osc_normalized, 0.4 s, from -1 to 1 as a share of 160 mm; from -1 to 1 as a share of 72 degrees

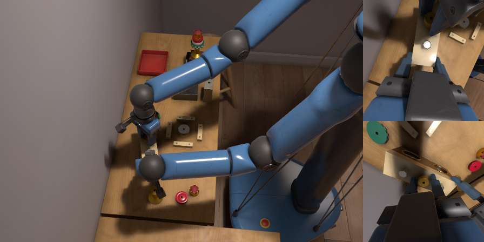R 599 95 121, 0 1 -100, -75 66 0, 38. L 580 182 97, 12 -52 -85, -98 -22 0, 55. Base. Camera 450 777 1204, 3 -57 -82, -100 -5 0

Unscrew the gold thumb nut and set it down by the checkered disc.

[-0.002, -0.004, -0.001, 0.000, 0.000, -0.003, 1.00, 0.000, 0.000, 0.000, 0.000, 0.000, 0.000, 0.03, 0.000, 0.000, 0.000]
